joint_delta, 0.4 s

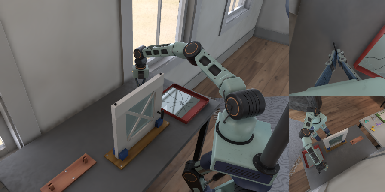R joints -126 -80 -130 48 -54 69 51, 574 -390 38, 0 2 -100, -92 -38 0, 4. Torso joints 332. Base. Camera 190 760 934, 23 -76 -61, -95 -31 2

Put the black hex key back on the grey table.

R489479498467498502486515
